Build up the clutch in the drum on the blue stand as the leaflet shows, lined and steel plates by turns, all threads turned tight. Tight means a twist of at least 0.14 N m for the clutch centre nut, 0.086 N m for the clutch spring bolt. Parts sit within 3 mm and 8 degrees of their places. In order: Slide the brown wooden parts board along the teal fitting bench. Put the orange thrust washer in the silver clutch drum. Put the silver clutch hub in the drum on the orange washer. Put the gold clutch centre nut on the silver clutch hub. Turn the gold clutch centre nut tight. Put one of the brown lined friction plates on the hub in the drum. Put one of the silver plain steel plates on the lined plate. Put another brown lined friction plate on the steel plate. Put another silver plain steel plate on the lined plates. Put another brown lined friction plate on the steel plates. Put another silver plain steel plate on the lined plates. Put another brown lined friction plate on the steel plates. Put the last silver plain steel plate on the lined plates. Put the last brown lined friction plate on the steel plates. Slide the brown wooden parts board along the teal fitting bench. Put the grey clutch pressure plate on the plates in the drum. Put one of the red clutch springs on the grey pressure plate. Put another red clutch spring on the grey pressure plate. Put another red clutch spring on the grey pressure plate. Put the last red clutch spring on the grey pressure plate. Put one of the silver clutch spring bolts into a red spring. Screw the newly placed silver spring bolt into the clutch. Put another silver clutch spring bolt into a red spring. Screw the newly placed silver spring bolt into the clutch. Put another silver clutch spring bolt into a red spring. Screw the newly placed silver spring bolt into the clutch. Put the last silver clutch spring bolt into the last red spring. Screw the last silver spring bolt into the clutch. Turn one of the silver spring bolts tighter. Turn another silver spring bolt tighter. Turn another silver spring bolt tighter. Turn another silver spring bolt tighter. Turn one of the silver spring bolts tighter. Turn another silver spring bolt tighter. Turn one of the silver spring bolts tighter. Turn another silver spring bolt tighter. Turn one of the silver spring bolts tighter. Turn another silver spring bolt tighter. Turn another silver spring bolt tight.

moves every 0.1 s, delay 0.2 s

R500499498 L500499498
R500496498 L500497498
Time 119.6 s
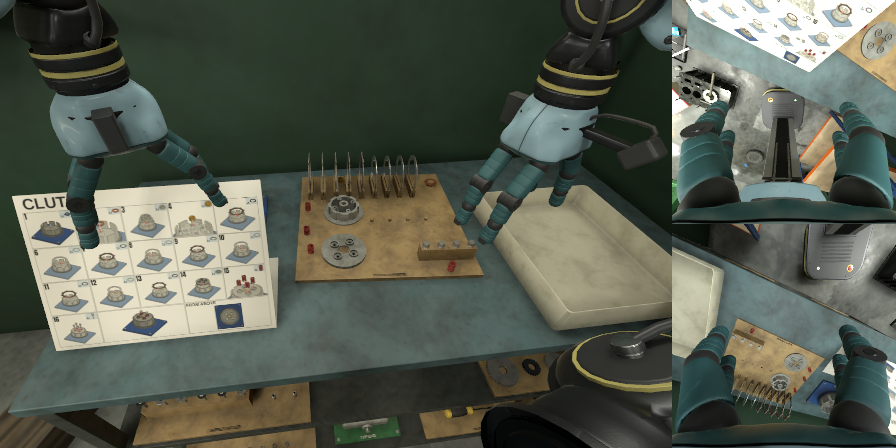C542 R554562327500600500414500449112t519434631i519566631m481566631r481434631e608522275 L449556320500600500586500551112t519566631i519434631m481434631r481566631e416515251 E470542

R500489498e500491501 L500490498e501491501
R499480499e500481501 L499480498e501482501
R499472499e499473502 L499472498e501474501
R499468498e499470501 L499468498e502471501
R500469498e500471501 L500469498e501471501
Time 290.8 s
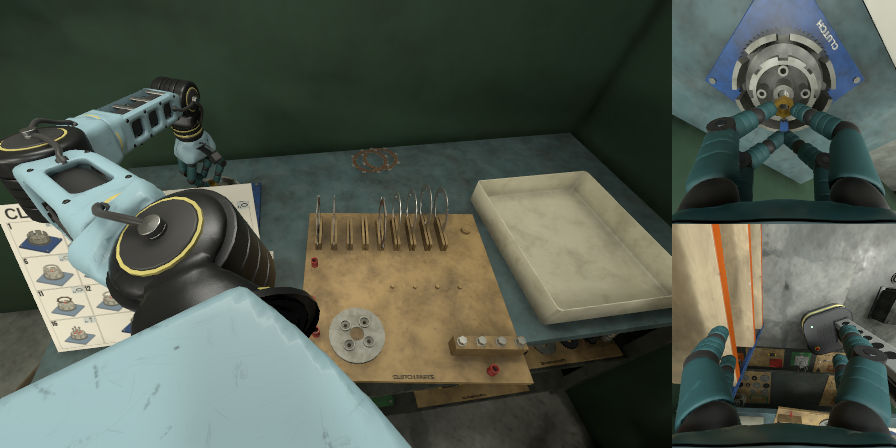C549 R612592154500600500402500479112t519434631i519566631m481566631r481434631e547547116 L419631401494600506438501422012t518514629i519486630m481495629r481504630e417561323 E559549

L500507499
L500507499
L500507499
L500507500e502506502
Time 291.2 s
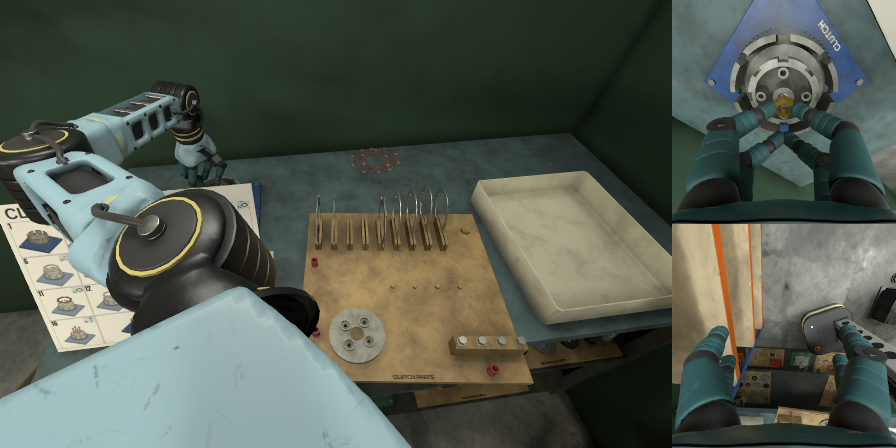C549 R612592154500600500402500479112t519434631i519566631m481566631r481434631e547547116 L419633401495600506438502422012t519514629i519486630m481495629r481504630e417562323 E559549

L500507500
hold
hold
L500502499
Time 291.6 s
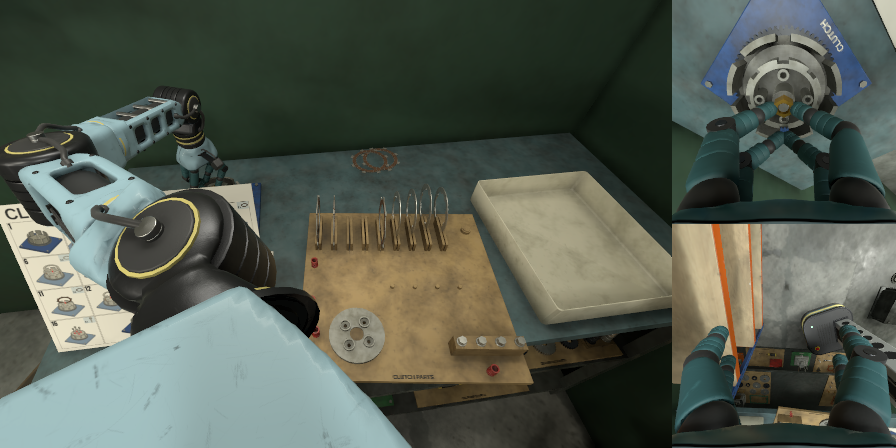C549 R612592154500600500402500479112t519434631i519566631m481566631r481434631e547547116 L419636401495600506438502422012t519514629i519486630m481495629r481504630e418563323 E559549

hold
L500500500
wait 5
L503500501500525500500
L506500504500549501500t499476488i500539472m500535472r500465472
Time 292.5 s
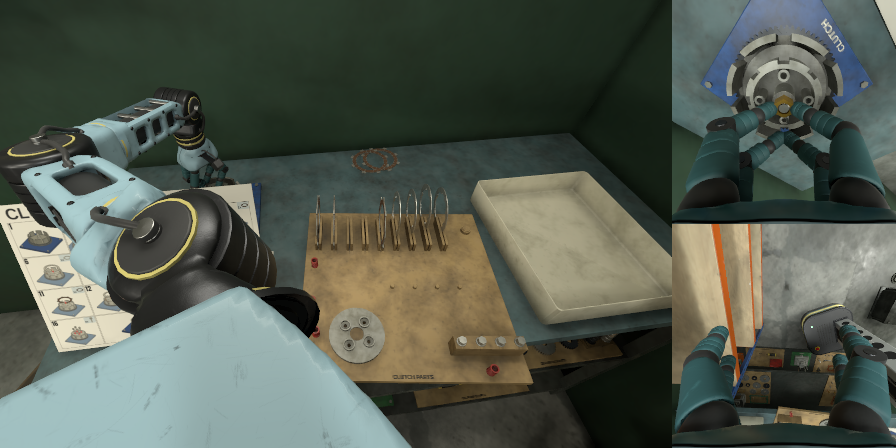C549 R612592154500600500402500479112t519434631i519566631m481566631r481434631e547547117 L419636401495600506438502422012t519514629i519486630m481495629r481504630e418563323 E559549

L509500505500570501500t499478489i500538474m500533474r500466473e501499501
L511500504500579501500i501537475m500532475r500467475e502502502
L512500501500582500500t500479490i501536476m500532476r500468476e502503501
L512501499500583500500e503503503
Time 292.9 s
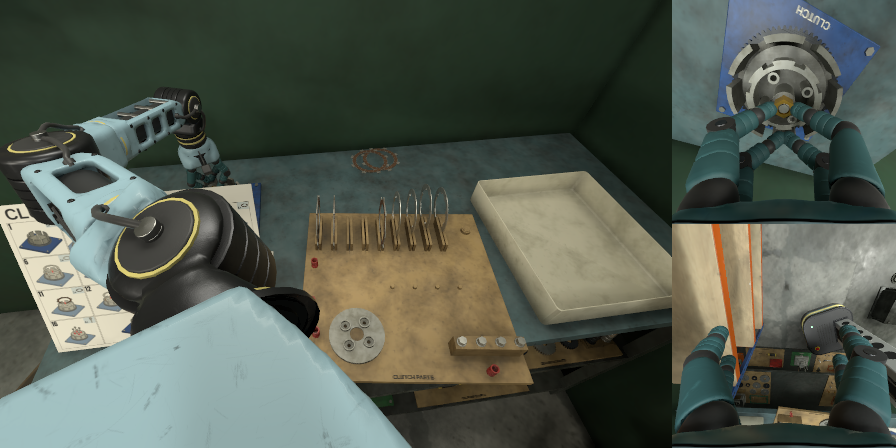C549 R612592154500600500402500479112t519434631i519566631m481566631r481434631e547547116 L421636402499600508405502470012t518514629i519486630m481495629r481505630e418563324 E559549

L511501496500583500500i501535477m500531477r500469477e502502501
L511501494501584500500t500480490e501500500
L509500491501584500500t500480491m500531478e500500500
L507500489501584500500m500530478
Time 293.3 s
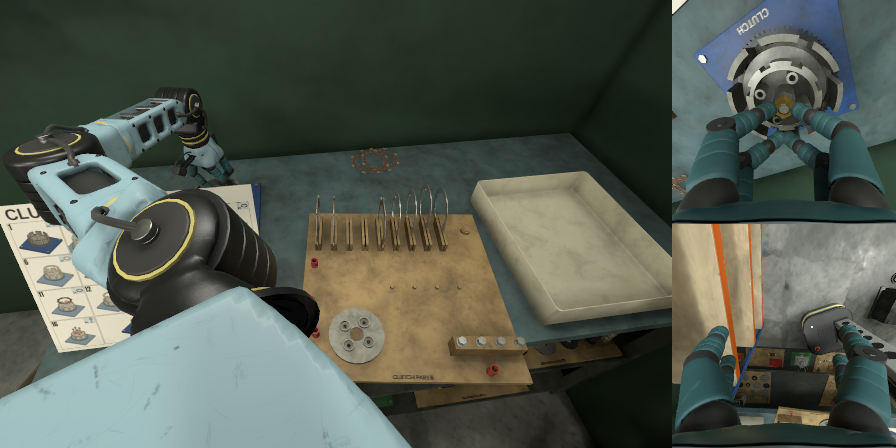C549 R612593154500600500402500479112t519434631i519566631m481566631r481434631e547547116 L425636402506600506416502555012t518514629i519486630m481495629r481505630e418564324 E559549

L504501488500584500500i501534478e501500501
L502501488500583500500
L499501488500583500500e500499499
L496501488500583500500e499498498
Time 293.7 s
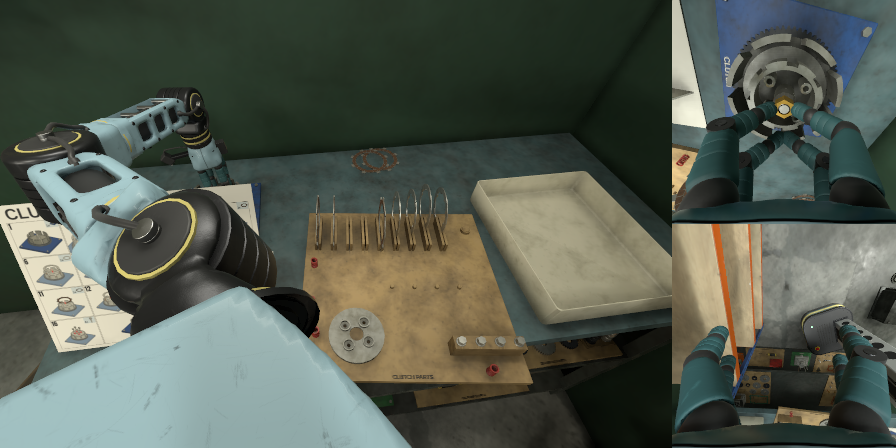C549 R612593154500600500402500479112t519434631i519566631m481566631r481434631e547547117 L427636398508600499490502600012t518514630i519486630m481495629r481505630e419563325 E559549

L493501489500584500500e499499499
L491501490500584500500e498497497
L489501493500584500500e499497499
L488501495500584500500e498496497
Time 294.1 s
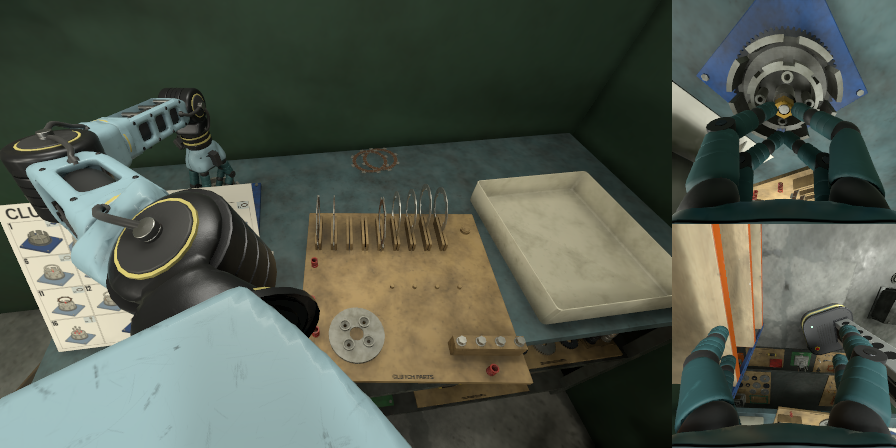C549 R612592154500600500402500479112t519434631i519566631m481566631r481434631e547547117 L426636395504600494571501570012t518514630i519486630m481495629r481505630e418563325 E559549

L488501498500584500500e499497500
L487501500500583500500e498497498
L488501503500583500500e499497500
L489501505500583501500e499497500
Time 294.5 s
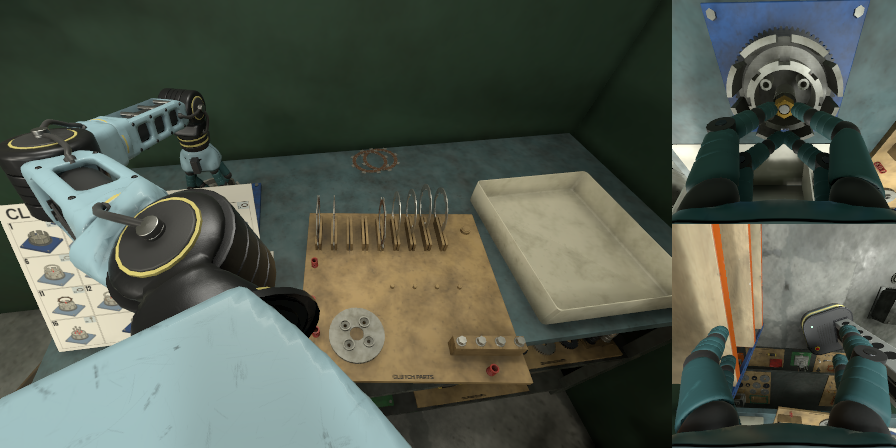C549 R612592154500600500402500479112t519434631i519566631m481566631r481434631e547547117 L422636394498600493599501489012t518514630i519486630m481495629r481505630e418562324 E559549

L491500508500582501500e500497501
L493501509500577501500t500484494i500527486m500524485r500476485e500498501
L495500507500558501500t500495498i500510496m500509496r500491496e500499501
L497500504500536500500t500501500i500499500m500499500r500501500
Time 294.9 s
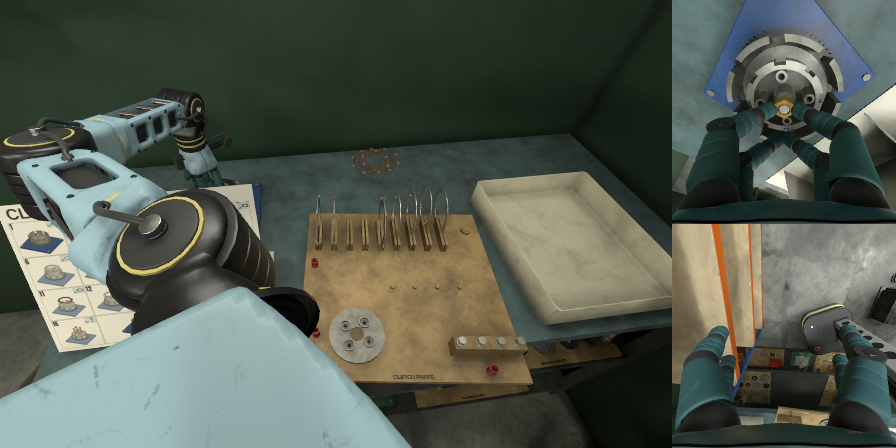C549 R612593154500600500402500479112t519434631i519566631m481566631r481434631e547547117 L419636395493600497556501417012t518514630i519486630m481495629r481505630e418561324 E559549

Lt500503500i500497500m500497500r500503500
L500501500500507500500t500505500i500495500m500495500r500505500
Lt500508500i500493500m500488500r500513500
L500500500t500506501i500493501m500488501r500513501
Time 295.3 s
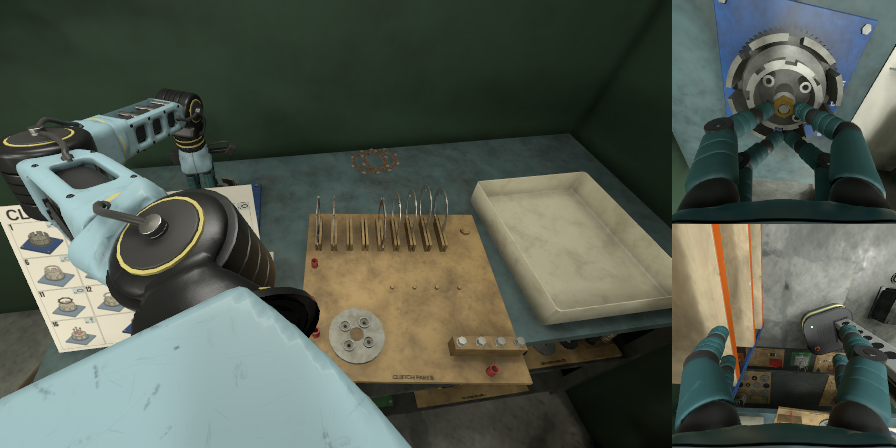C549 R612593154500600500402500479112t519434631i519566631m481566631r481434631e547547116 L418637396492600499527501404021t518519630i519482630m481491630r481509630e417561323 E559549

Lt500501501i500498501m500490501
Lt500499501m500494501
L501499499500496500500r500503500
L503499497500475500500
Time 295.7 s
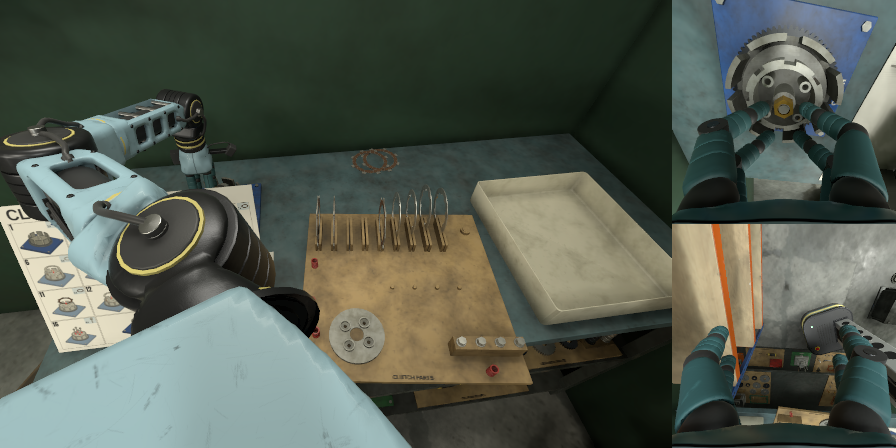C549 R612593154500600500402500479112t519434631i519566631m481566631r481434631e547547116 L418637396492600499527502404028t518522631i519478631m481481631r481520631e417561323 E559549

L505498494500451500500e500501500
L507498493500432500500m500499500e501502501
L508498492500422500500e501505502
L510498494500419500500e501502500
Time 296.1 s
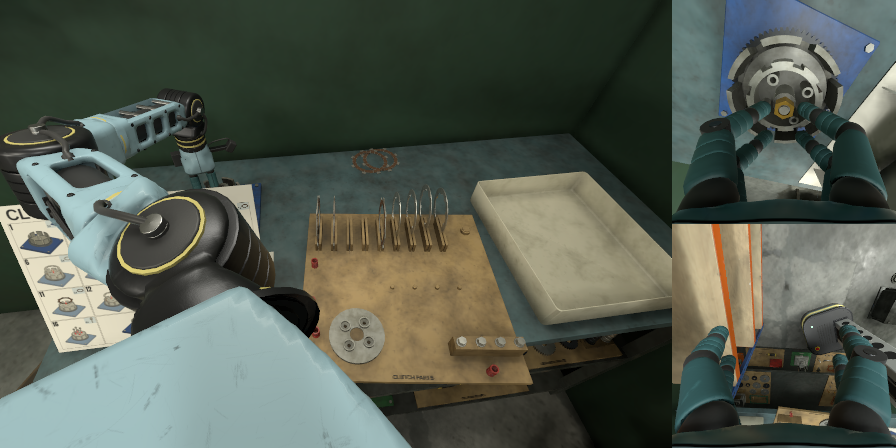C549 R612592154500600500402500479112t519434631i519566631m481566631r481434631e547547116 L419636395493600497561502421027t518522631i519478631m481479631r481521631e418561324 E559549

L511499495500417500500e501503501
L512500498500417500500e502504503
L512500500500417500500e501504500
L511500503500417500500e502504503
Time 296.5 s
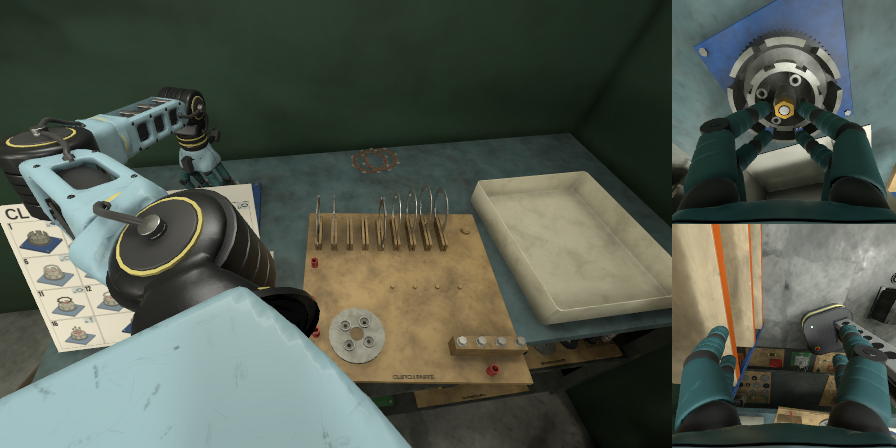C549 R612592154500600500402500479112t519434631i519566631m481566631r481434631e547547116 L422636394498600493600502496027t518522631i519479631m481478631r481522631e418562324 E559549

L510499506500416499500e501504500
L509499508500416499500e501503500
L507499509500416499500e501503502
L504500510500417499500e500503499
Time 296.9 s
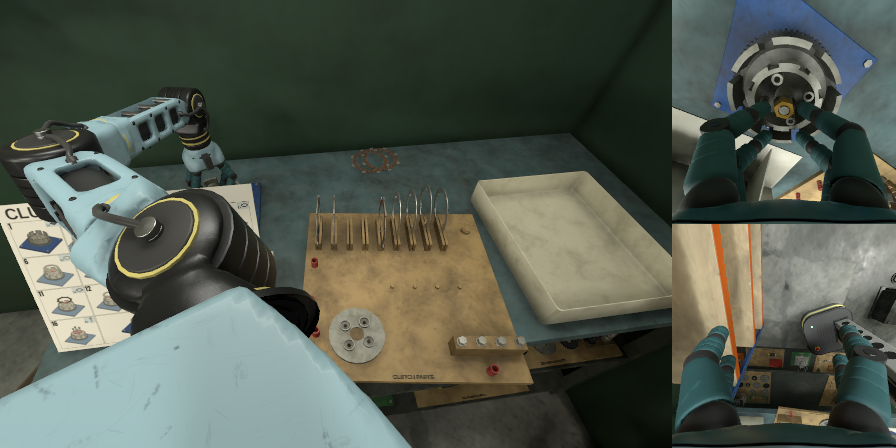C549 R612592154500600500402500479112t519434631i519566631m481566631r481434631e547547116 L426635396506600495557501582027t518522631i519479631m481478631r481522631e418562324 E559549

L502500511500417500500e501503501
L499500511500417500500e500502500
L497499511500417500500e500501500
L494499510500416499500e499500498
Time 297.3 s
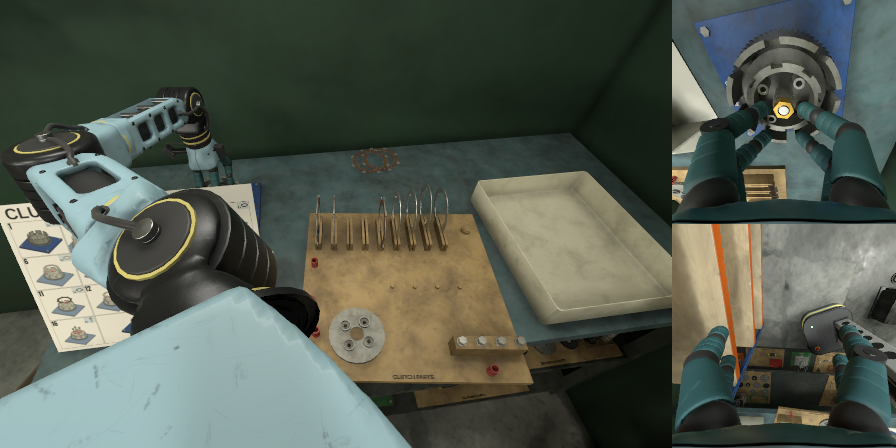C549 R612592154500600500402500479112t519434631i519566631m481566631r481434631e547547116 L427636399508600500483501599027t518522631i519479631m481478631r481522631e419564324 E559549

L492499508500416499500e499500499
L490499506500416499500e499501499
L489500504500417500500e499500499
L489500501500417500500e498499498
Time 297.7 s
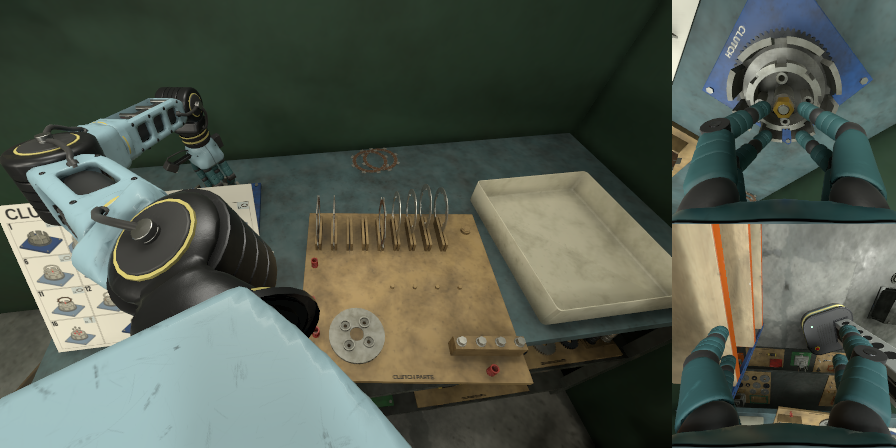C549 R612592154500600500402500479112t519434631i519566631m481566631r481434631e547547116 L425636402505600506413502549027t518522631i519479631m481478631r481522631e418564324 E559549

L488500499500417500500t500495500i500505500m500505500r500495500e498498497
L489499496500417500500e498498497
L490499495500421500500t500495500i500506500m500505500e499499498
L493499495500441500500t500495500i500503500m500505500r500495500
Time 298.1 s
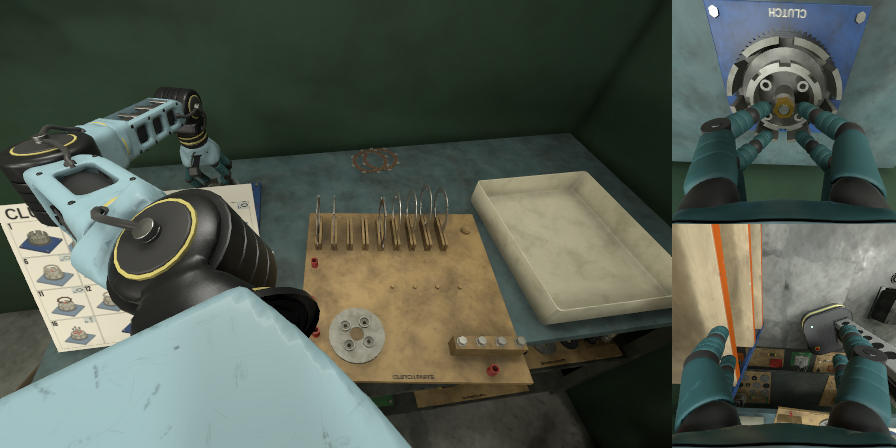C549 R612592154500600500402500479112t519434631i519566631m481566631r481434631e547547116 L421636402499600508407502463021t518518631i519481631m481481631r481519631e418563323 E559549

L496500497500469500500t500499499i500502499m500502499r500499499
L501500500500509500500t500491496i500515494m500514494r500486495
L506500504500543500500t500483492i500527486m500525487r500475487e501499500
L509499505500566500500t500479490i500533481m500529483r500471483e502501502
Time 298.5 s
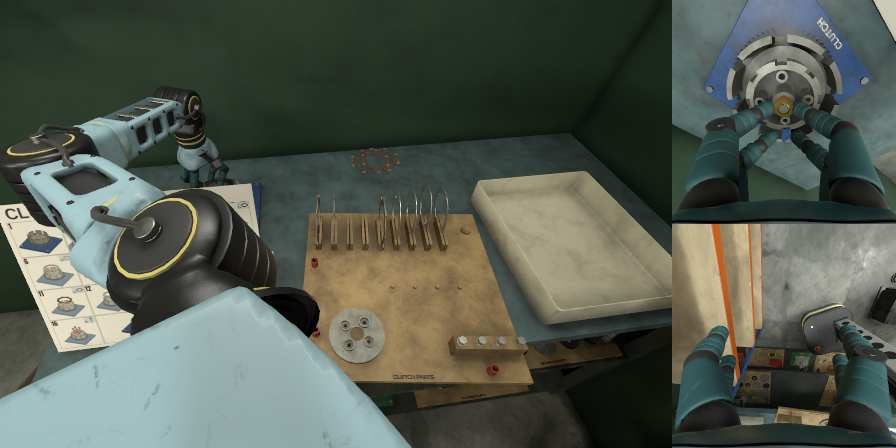C549 R612592154500600500402500479112t519434631i519566631m481566631r481434631e547547116 L419636401495600506432502427016t518516631i519484631m481486630r481514630e418563323 E559549

L511499504501578500500r500478487e501502501
L512499501501582500500t500479490m500520488r500480488e501502501
L512499499501583500500t500480491i500530483m500519489r500481489e501501501
L511499496500583500500t500481491m500518489r500482489e502501502
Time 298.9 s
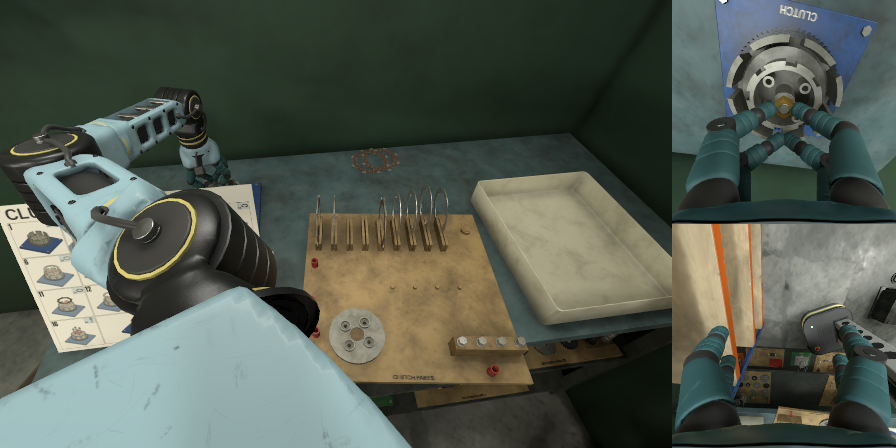C549 R612592154500600500402500479112t519434631i519566631m481566631r481434631e547547116 L423636402502600508400502503013t518514630i519485630m481495627r481505627e418563323 E559549

L511499494500583500500i500529485m500518490r500482490e502501502
L509499491500584500500t501482492m500517490r500483490e501499501
L507499490500584500500i500528485e501499500
L504499488500584500500m500516491r500484491e501499502
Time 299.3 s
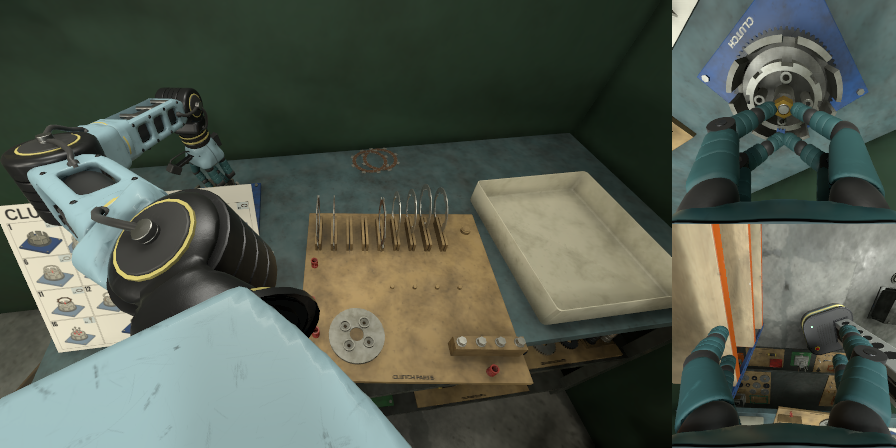C549 R612592154500600500402500479112t519434631i519566631m481566631r481434631e547547116 L426636401507600504431502572013t518514630i519485631m481495627r481506627e419564324 E559549

L502499487500583500500t500483493i500527486e500499500
L499499487500583500500e500498500
L496499488501583500500e499499500
L494499489500584500500t500484493i500526487m500515492r500485492e499496498
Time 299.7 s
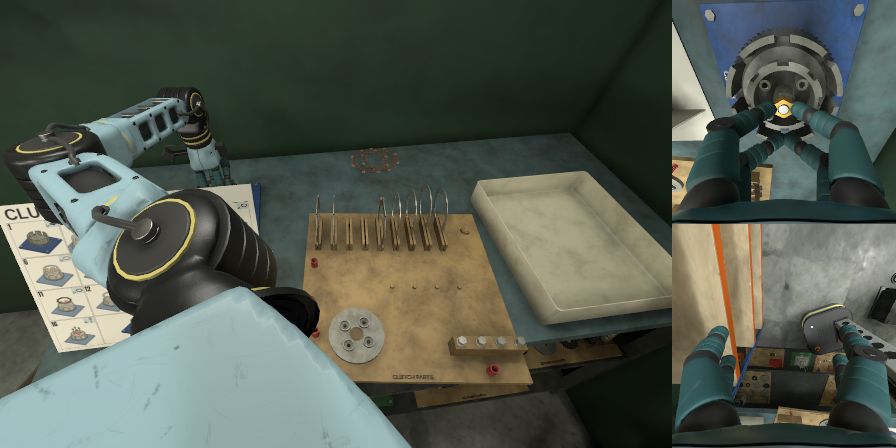C549 R612592154500600500402500479112t519434631i519566631m481566631r481434631e547547116 L427636397508600497512502599013t519514630i519485631m481495627r481506627e419563324 E559549

L491499490500584500500m500514492r500486492e499498500
L490499493500584500500i500525488m500514493r500486493e499496499
L488500495500583500500t500485494m500513493e499496500
L487499498501583500500r500487493e498496499
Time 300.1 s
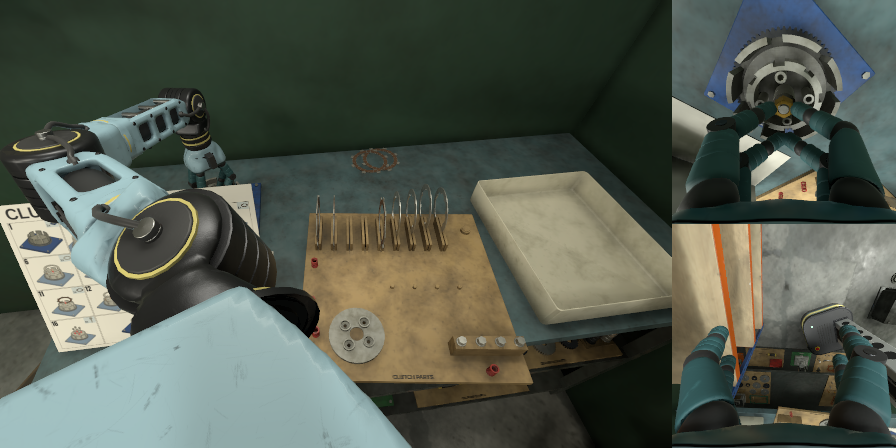C549 R612592154500600500402500479112t519434631i519566631m481566631r481434631e547547116 L425636394503600492585501553013t519514630i519485631m481495627r481506627e418563324 E559549

L487499500501583500500e498497499
L488500503501584501500t500486494i500524489m500512494e498496500
L489500506500584501500i500523489r500488494e499496499
L491499508500582501500m500511494e499497499
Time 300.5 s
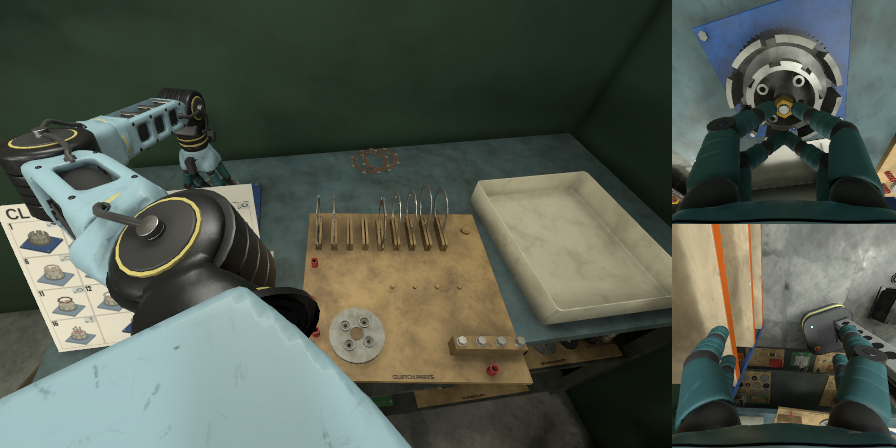C549 R612593154500600500402500479112t519434631i519566631m481566631r481434631e547547117 L421636394496600494590501457013t519514630i519485631m481495627r481506627e418561324 E559549

L493499509500577501500t500489496i500517493m500509496r500491496e499498499
L495499507500558500500t500496499i500506498m500503499r500497499
L497499505500536500500t500501500i500499500m500499500r500501500
Lt500503500i500497500m500497500r500503500
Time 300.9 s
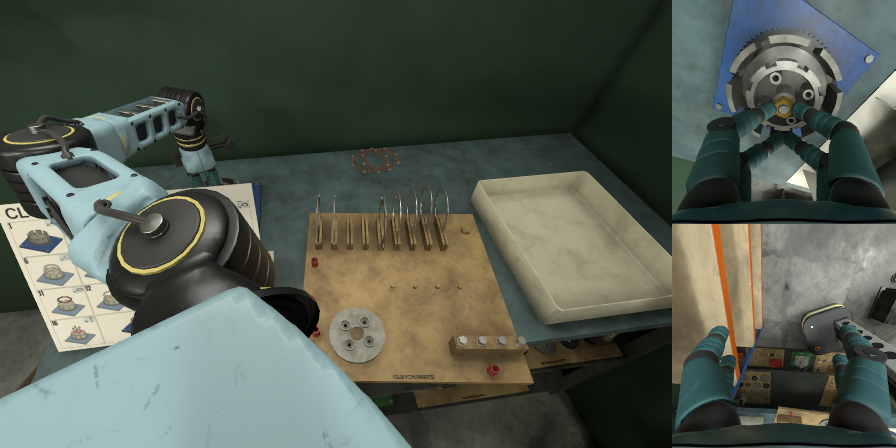C549 R612592154500600500402500479112t519434631i519566631m481566631r481434631e547547116 L419636396492600498541501409014t519515631i519485631m481494628r481506628e418560324 E559549

L500500501t500505500i500495500m500495500r500505500
Lt500506500i500494500m500490502r500509502
Lt500505500i500496500m500489502r500510502
Lt500502500m500490502r500509502
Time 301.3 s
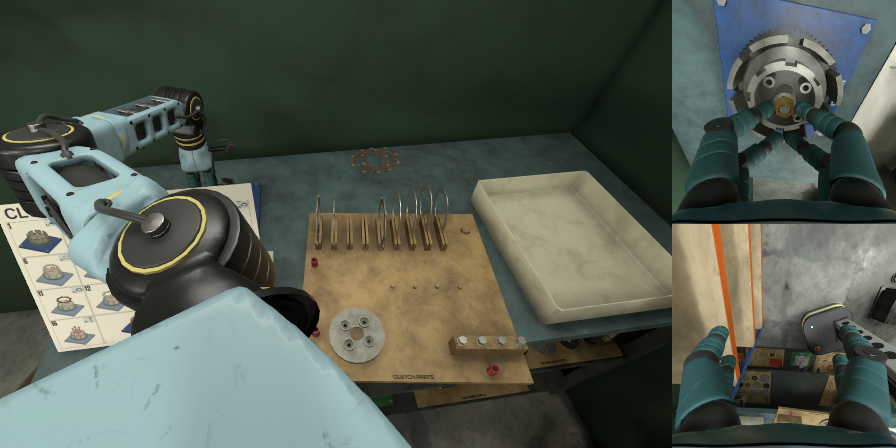C549 R612592154500600500402500479112t519434631i519566631m481566631r481434631e547547116 L418635397492600499527501404023t519520631i519480631m481490628r481511628e418560324 E559549

Lm500493502r500507502
hold
hold
hold
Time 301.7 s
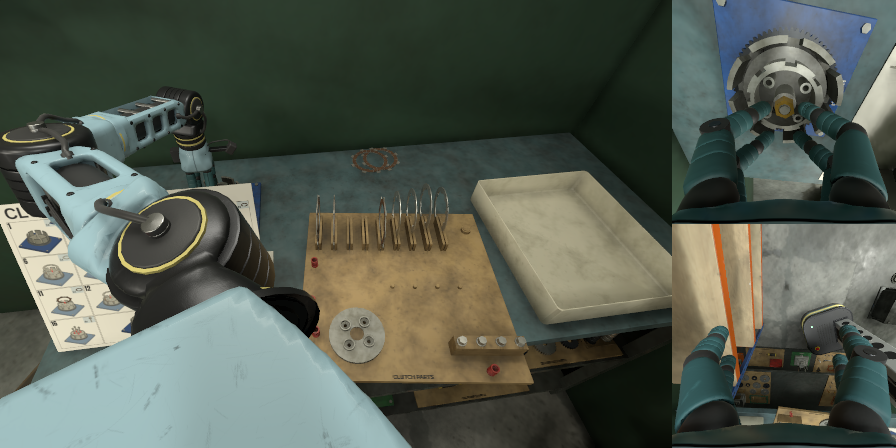C549 R612592154500600500402500479112t519434631i519566631m481566631r481434631e547547116 L418636397492600499527501404027t519522631i519478631m481480631r481520631e418560324 E559549

L500499499m500499500r500501500
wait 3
L502500496500476500500
L505500493500451500500e501501501
L507500492500430500500e501503499
L509499492500421500500e501504500
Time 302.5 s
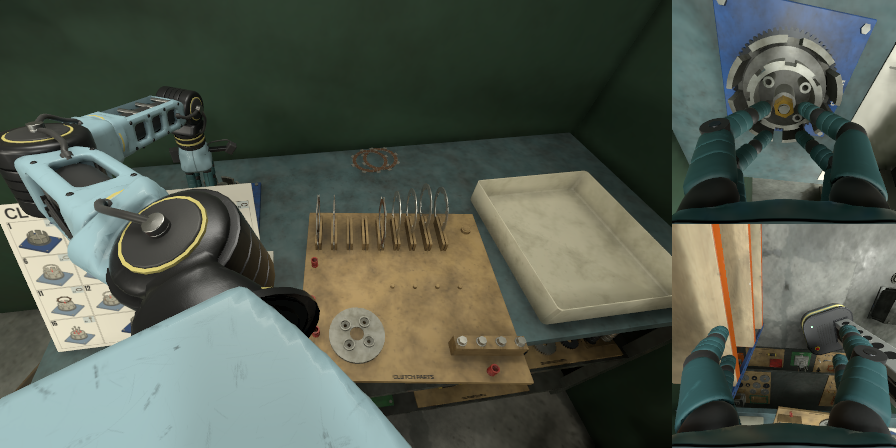C549 R612592154500600500402500479112t519434631i519566631m481566631r481434631e547547116 L418635396492600498537501407027t519522631i519478631m481479631r481521631e418560324 E559549

L510500493500418500500e501504501
L511499495500417500500e501503501
L512499498500417500500e501502500
L512499501500417500500e502505502
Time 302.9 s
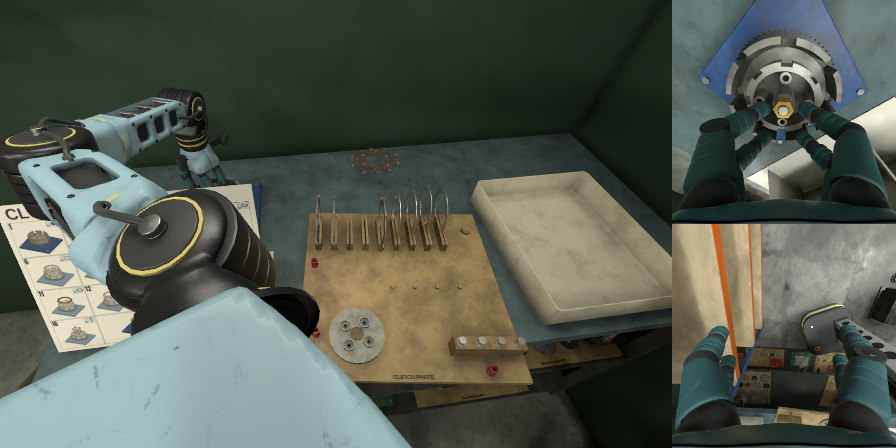C549 R612592154500600500402500479112t519434631i519566631m481566631r481434631e547547116 L421636394496600493593501464027t519522631i519478631m481479631r481521631e418561324 E559549

L511500504500417500500e502504501
L510500506500417500500e502504502
L509500508500417499500e501503501
L507499509500416499500e500503499
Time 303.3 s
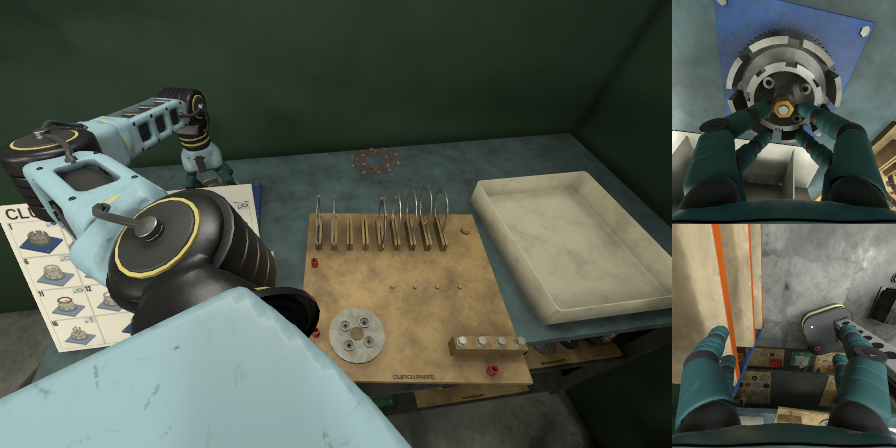C549 R612593154500600500402500479112t519434631i519566631m481566631r481434631e547547116 L425636394502600493587502549027t519522631i519478631m481479631r481521631e418563324 E559549

L504499510500416499500e500503500
L502499511500416500500e500502499
L499500511500417500500e500502500
L497500511500417500500e500502499
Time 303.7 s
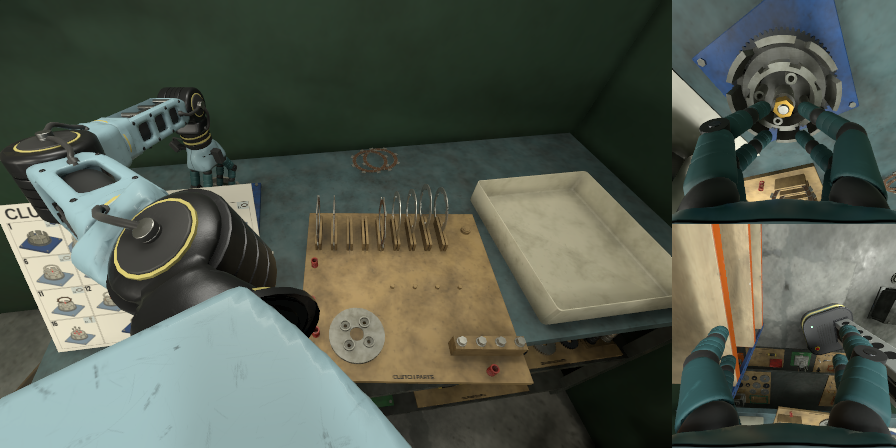C549 R612592154500600500402500479112t519434631i519566631m481566631r481434631e547547116 L427636397508600498516501599027t519522631i519478631m481479631r481521631e419563324 E559549

L494500510500417499500e500501500
L492499508500416499500e499500498
L490499506500416500500e499499499
L489499504500417500500e498498497
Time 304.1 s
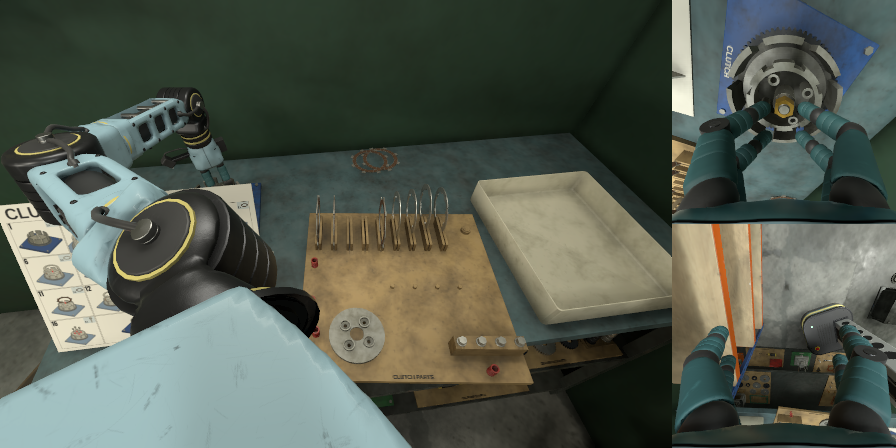C549 R612592154500600500402500479112t519434631i519566631m481566631r481434631e547547116 L426636401507600504434502575027t519522631i519478631m481479631r481521631e419564324 E559549

L489499501500417500500e498499498
L489499499500417500500t500496500i500505500m500504500r500495500e498499496
L489500496500416500500e499500498
L490500494500420500500t500496500i500505500m500504500r500495500e499500498
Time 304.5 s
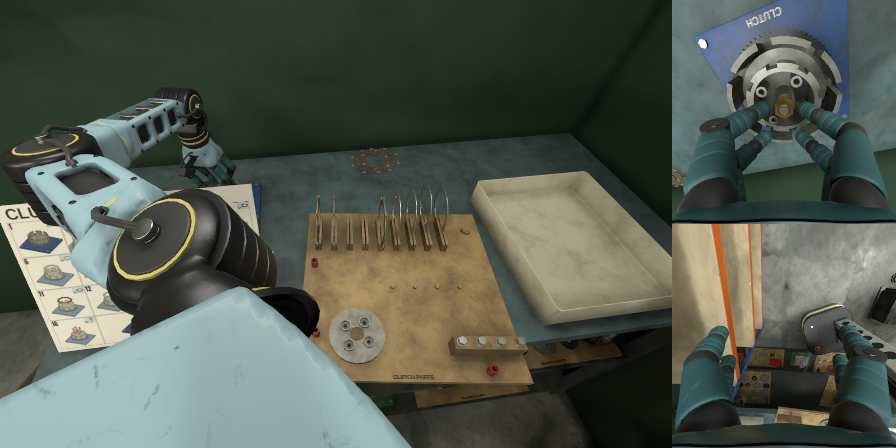C549 R612592154500600500402500479112t519434631i519566631m481566631r481434631e547547116 L423636402501600508400501496027t519522631i519478631m481479631r481521631e418563323 E559549

L493500495501441500500t500496500i500505500m500504500r500495500
L496500497501469500500t500496500i500501500m500504500r500496500
L501499501500510500500t500496500m500504500
L505499504500544500500t500492497i500514494m500512495r500488495e501500502
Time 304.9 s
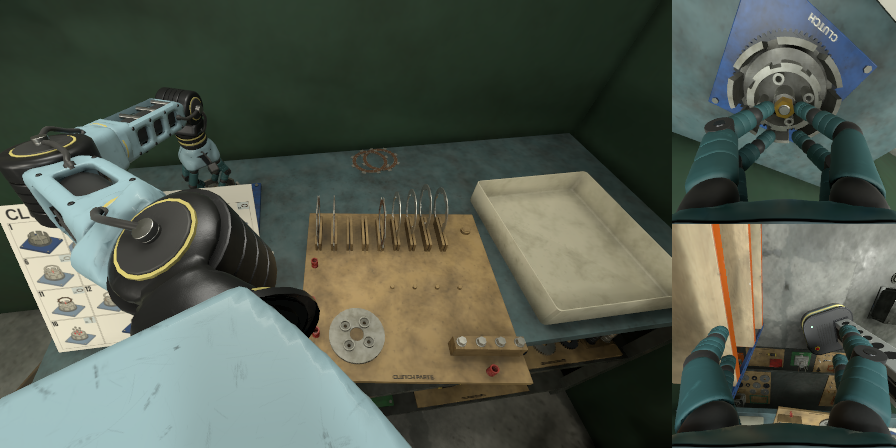C549 R612593154500600500402500479112t519434631i519566631m481566631r481434631e547547116 L420636401495600507432502427017t519517631i519483631m481483631r481516631e418563323 E559549

L509500505500567500500t500484492i500527486m500523488r500476487e501500501
L511500504500577500500t500481490i500533482m500527484r500472483e502502503
L512499502500581500500t500483492i500528485m500518490r500482489e502502502
L512499499500583500500t500482492i500529485r500482490e502501502
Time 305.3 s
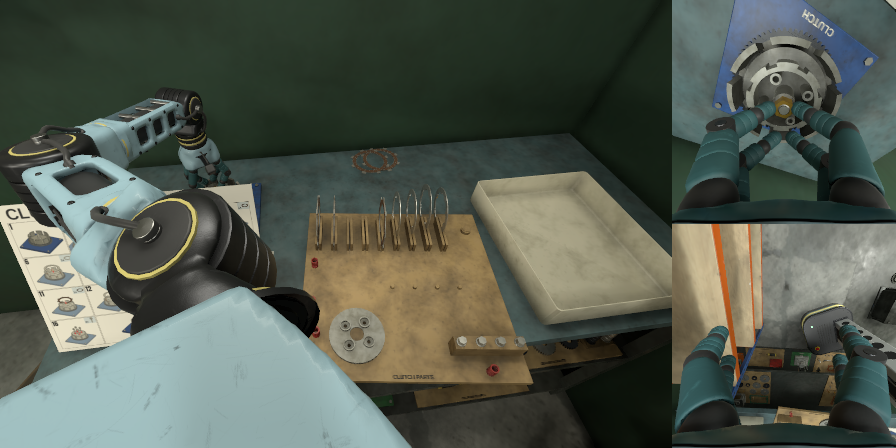C549 R612592154500600500402500479112t519434631i519566631m481566631r481434631e547547116 L421636402498600508408502461013t519515630i519485630m481494627r481505627e418563323 E559549

L512499497501583500500m500518490e501501502
L511499494501584500500e501501502
L509499492501584500500e501501502
L508499490500584500500e501499501
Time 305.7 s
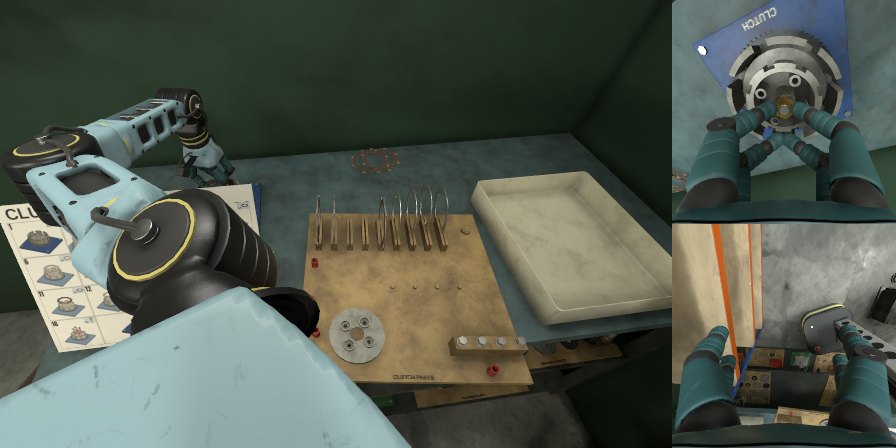C549 R612592154500600500402500479112t519434631i519566631m481566631r481434631e547547116 L425636402505600506411502545013t519514630i519485630m481494627r481505627e418564324 E559549

L505499489500583500500t500483493i500528486m500517491r500483490e501499502
L503499488500583500500e501498502
L500499488500583500500e500498500
L498499488500584500500t500484493i500527486m500516491r500484491e500497501
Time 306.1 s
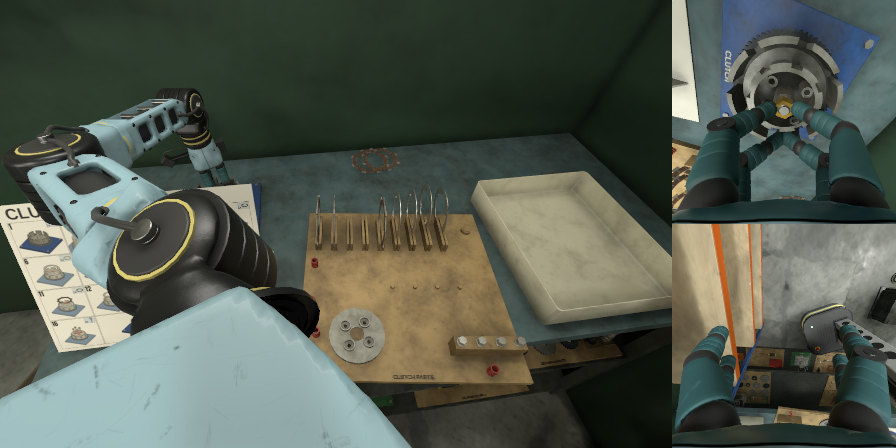C549 R612592154500600500402500479112t519434631i519566631m481566631r481434631e547547116 L427636399508600500479502598013t519515630i519485631m481494627r481505627e419563324 E559549

L495499489500584500500i500526487m500515492r500485492e499497499
L493499490500584500500t500485494i500525488m500514493r500486493e499498500
L491499492500583500500e498495498
L490500494500583500500i500524488m500513493e498495497
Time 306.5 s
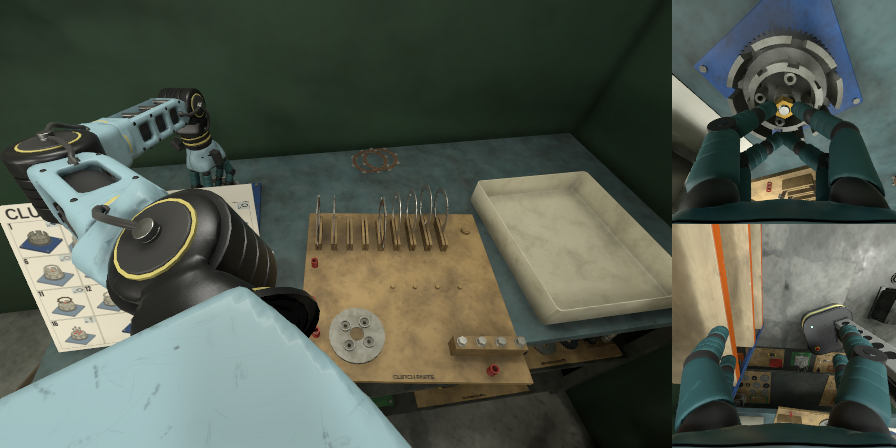C549 R612592154500600500402500479112t519434631i519566631m481566631r481434631e547547116 L426636395505600494563501578013t519515630i519485631m481494627r481505628e419563324 E559549

L489500497500584500500t500486494i500524489r500487493e499496500
L489499500500584500500i500523489m500512493r500488493e499497499
L489499502500584500500m500512494e499498500
L490499505500583500500t499487495i500522490e499497499
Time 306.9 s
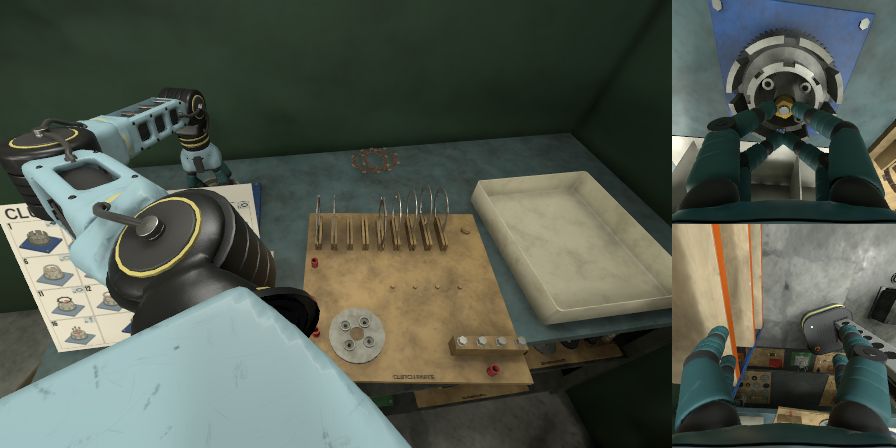C549 R612592154500600500402500479112t519434631i519566631m481566631r481434631e547547116 L423636393499600492600501500013t519515630i519485631m481494628r481505628e418561324 E559549

L492500507500582500500e499497498
L493500508500577500500t500490497i500517493m500509496r500491496e499497498
L496499506500558501500t501497499i500506498m500503499r500497499e499498499
L498499504500536500500t501501500i500499500m500499500r500501500
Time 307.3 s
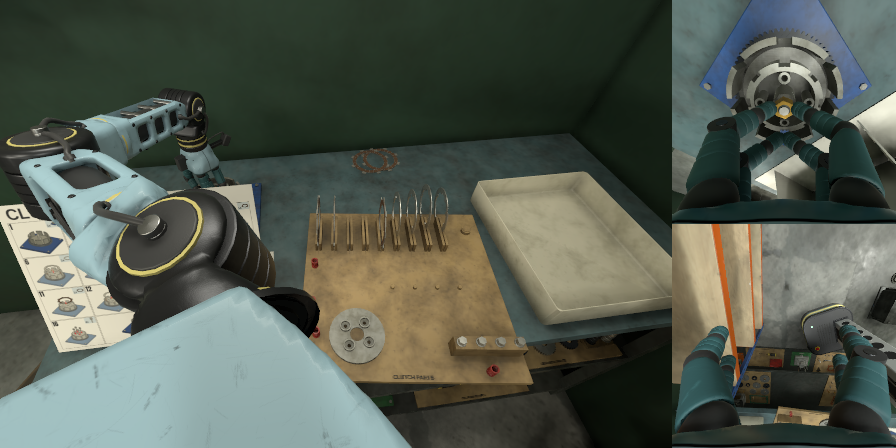C549 R612593154500600500402500479112t519434631i519566631m481566631r481434631e547547116 L420636395493600496563501423013t518515630i519485631m481494628r481505628e418561324 E559549

Lt500503500i500497500m500497500r500503500
Lt500505500i500495500m500495500r500505500
Lt500506500i500495500m500490502r500511502
L500500499t500504500m500490502r500512502
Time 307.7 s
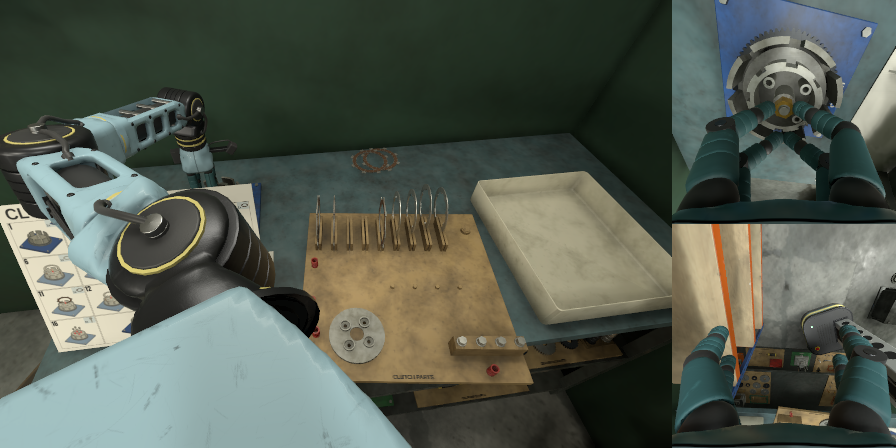C549 R612592154500600500402500479112t519434631i519566631m481566631r481434631e547547116 L419636397492600499528501404019t519517631i519483631m481492628r481507628e418560324 E559549

Lm500491502r500510502
Lm500494501r500507501
L500500499500496500500m500496501r500504501
L501499497500478500500
